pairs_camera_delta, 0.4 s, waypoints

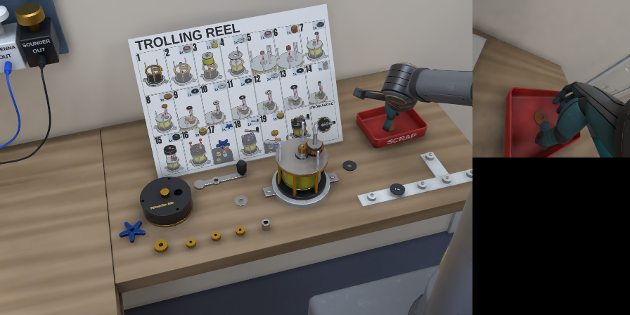R 349 -85 1209, -2 68 74, 48 -64 60, 24, tips 13 14 91, 14 65 91, 5 36 62. Base. Camera 1658, -6 -71 -70

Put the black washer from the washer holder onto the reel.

position x=-9 y=+22 z=-64 rotation rx=-0.4 ry=+0.3 rz=+0.5 grip=-1 thumb thumb_x=+0 thumb_y=+0 thumb_z=+0 index index_x=+0 index_y=+0 index_z=+1 | base forward=+0 left=+0 turn_left=+0.0
